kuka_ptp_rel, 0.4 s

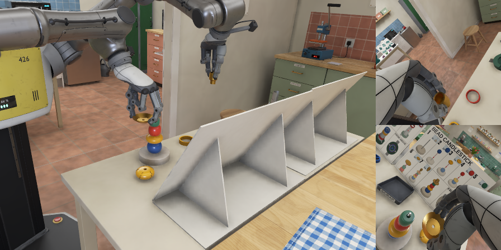R joints 106 30 -75 93 -109 87 -95, 582 95 166, 2 0 -100, 100 0 2, 52, tips 12 12 134, 26 80 136, 7 80 135, -11 45 61. L joints 128 45 -137 70 132 -107 157, 652 375 250, 1 0 -100, 72 -69 0, 20, tips 15 -29 134, 26 -65 136, 7 -65 135, -11 -47 60. Torso joints 637. Base. Camera 1055 -493 473, -45 80 -40, 86 51 5

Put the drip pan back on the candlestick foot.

R: PTP_REL {A1 2.81, A2 -7.10, A3 0.51, A4 -7.22, A5 0.73, A6 1.00, A7 0.07}
R: GRIP(37.0)
L: PTP_REL {A1 0.01, A2 -0.12, A3 0.03, A4 -0.05, A5 0.05, A6 -0.06, A7 0.07}
L: GRIP(5.1)
L: SET_middle({middle_x -0.6, middle_y 1.2, middle_z -1.3})
